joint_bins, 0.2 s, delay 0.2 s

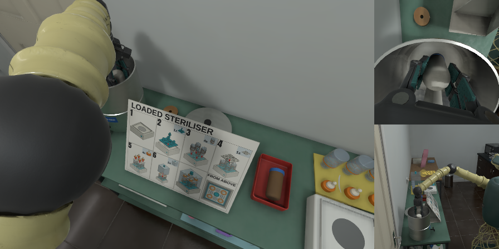R joints 118 1 54 65 -48 -74 -38, 871 136 237, 0 1 -100, -100 6 0, 46. Torso joints 583. Camera 537 -348 715, 49 28 -83, 49 -87 0

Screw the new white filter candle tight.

134 123 115 128 142 134 206 83 129
